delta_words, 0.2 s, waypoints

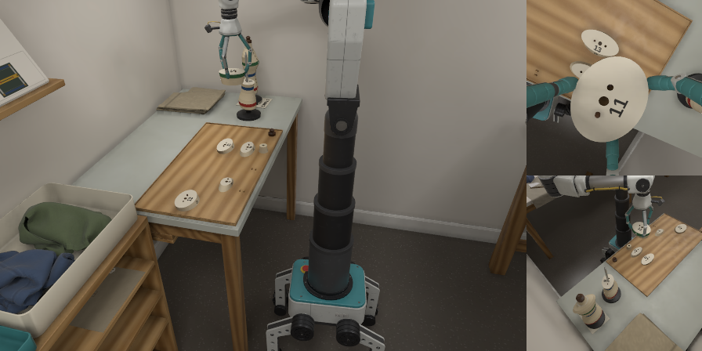R -132 530 1569, 0 100 1, 33 -1 95, 84, tips 0 -51 199, 42 22 199, -41 21 199. Base. Camera 1652, -1 55 84, 100 3 0

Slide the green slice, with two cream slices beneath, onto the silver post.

R right 2 up 20 away 44 cw 13 close 15t500523498i480482496m519483496 B500500500
